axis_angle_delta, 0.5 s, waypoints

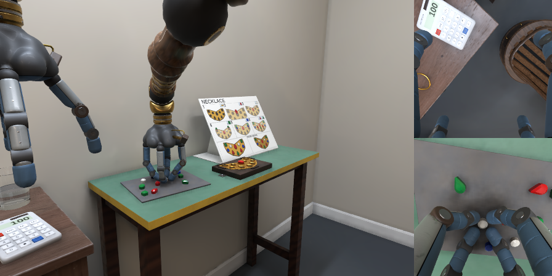R 745 -184 23, 0 -1 -100, 64 77 0, 21, tips 0 -21 179, 21 0 179, 0 20 179, -21 0 179. L 468 220 223, 0 0 -100, 0 -100 0, 195, tips 0 110 179, 110 0 179, 0 -110 179, -110 0 179. Camera -4 240 323, 76 -62 -20, -63 -78 0

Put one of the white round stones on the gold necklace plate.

right position: 0.0 0.0 -0.1; rotation: 0.54 0.84 -0.05 0.1; gripper: 0.0; thumb: 0.0 0.7 -0.2; index: -0.9 0.0 -0.3; middle: 0.0 -1.0 -0.3; ring: 1.0 0.0 -0.3
left position: 0.0 0.0 0.0; rotation: 1.00 0.06 -0.07 0.1
